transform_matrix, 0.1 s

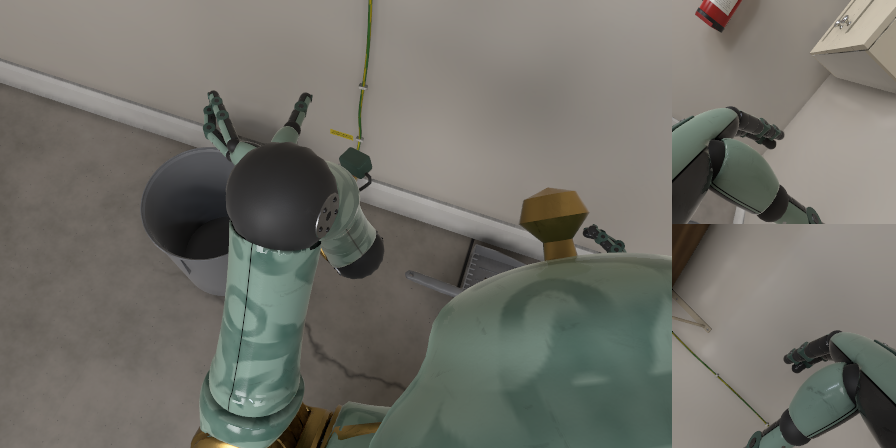R 394 -79 614, 22 97 4, 97 -22 5, 81, tips 13 -10 103, 18 89 104, 3 90 105. L 394 318 752, 92 38 -6, 38 -93 -2, 81, tips 13 10 103, 18 -89 104, 3 -89 105. Camera 46 100 1306, 39 15 -91, 35 -94 0
right matrix: -0.056 0.974 0.221 0.394 -0.033 -0.223 0.974 -0.079 0.998 0.048 0.044 0.614; gripper: 0.081; thumb: 0.013 -0.010 0.103; index: 0.018 0.089 0.104; middle: 0.003 0.090 0.105
left matrix: 0.061 0.377 0.924 0.394 0.000 -0.926 0.378 0.318 0.998 -0.023 -0.057 0.752; gripper: 0.081; thumb: 0.013 0.010 0.103; index: 0.018 -0.089 0.104; middle: 0.003 -0.089 0.105

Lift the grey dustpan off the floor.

right matrix: -0.056 0.974 0.221 0.394 -0.033 -0.223 0.974 -0.080 0.998 0.048 0.044 0.614
left middle: 0.003 -0.088 0.105
